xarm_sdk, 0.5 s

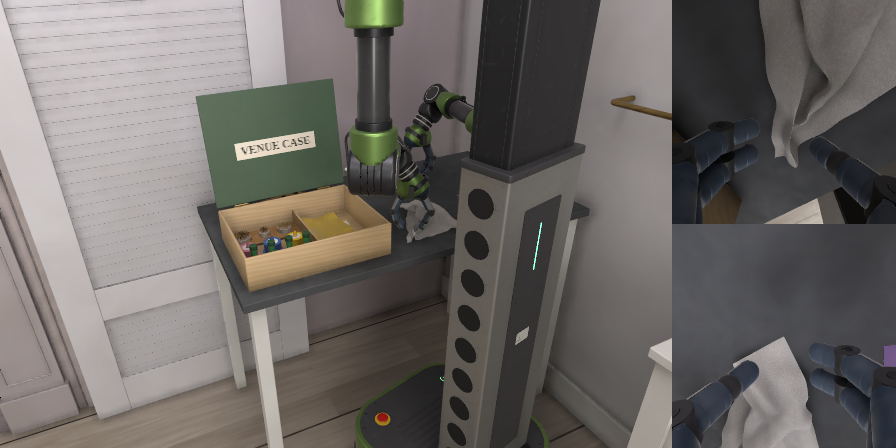R 412 -237 101, 0 0 -100, -27 -96 0, 40, tips 0 -29 145, 12 28 146, -12 28 146. L 235 -46 44, 0 0 -100, -78 -62 0, 39, tips 0 29 146, 12 -27 146, -12 -27 147. Base. Camera -668 861 715, 72 -51 -46, -60 -80 -4
right.set_servo_cartesian([412.0, -237.1, 101.2, -179.9, 0.1, -15.7])
right.set_gripper_position(267)
right.move_thumb(0.0, -28.8, 145.4)
right.move_index(11.5, 27.9, 146.4)
right.move_middle(-11.5, 27.9, 146.3)
left.set_servo_cartesian([235.3, -45.9, 44.0, -179.8, 0.0, -51.3])
left.set_gripper_position(262)
left.move_thumb(0.0, 28.7, 145.5)
left.move_index(11.5, -27.3, 146.3)
left.move_middle(-11.5, -27.2, 146.5)
base.move(0.0, 0.0, 0.0)

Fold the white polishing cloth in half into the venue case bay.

right.set_servo_cartesian([393.4, -216.3, 89.3, -179.7, -0.3, -7.5])
right.set_gripper_position(268)
right.move_thumb(0.0, -28.9, 145.4)
right.move_index(11.5, 28.0, 146.3)
right.move_middle(-11.5, 28.0, 146.2)
left.set_servo_cartesian([228.3, -84.7, 77.6, -180.5, -0.2, -40.6])
left.set_gripper_position(275)
left.move_thumb(0.0, 29.6, 145.2)
left.move_index(11.5, -28.5, 146.5)
left.move_middle(-11.5, -28.5, 146.7)
